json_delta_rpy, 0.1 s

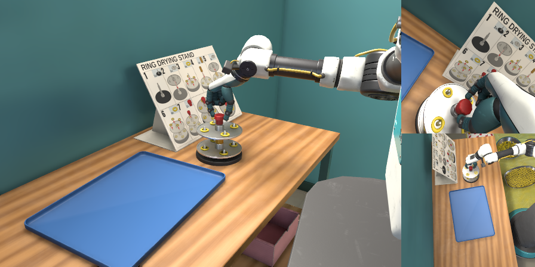R 470 -561 136, 1 0 -100, 95 -31 1, 20, tips 16 23 124, 17 72 125, 7 45 69, -10 41 62, -22 41 55. Base. Camera 137 380 502, 36 -85 -39, -92 -39 0

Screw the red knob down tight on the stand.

{"arm": {"grip": 0.13, "thumb": {"thumb_x": -4.5, "thumb_y": 3.3, "thumb_z": 0.1}, "index": {"index_x": 4.7, "index_y": -3.3, "index_z": 0.1}}}
